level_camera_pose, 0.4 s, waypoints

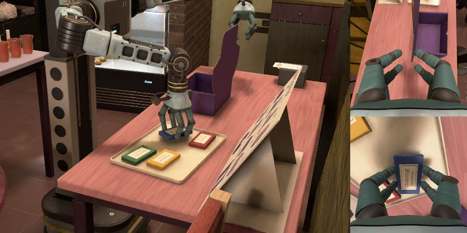R 21 555 1205, -1 100 0, -60 0 80, 48, tips 19 -32 131, 19 33 131, -19 33 131, -19 -32 131. L 274 349 1670, -10 76 -64, -96 9 26, 25, tips 19 21 131, 19 -21 131, -19 -21 131, -19 21 131. Base. Camera 1366, 1 39 92, 100 -3 0
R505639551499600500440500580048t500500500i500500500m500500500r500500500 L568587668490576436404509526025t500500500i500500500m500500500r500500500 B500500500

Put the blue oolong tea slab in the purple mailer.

R509624556499600500482500598034t500505499i500492499m500494499r500505499 L568587668490576436404509526026t500501500i500499500
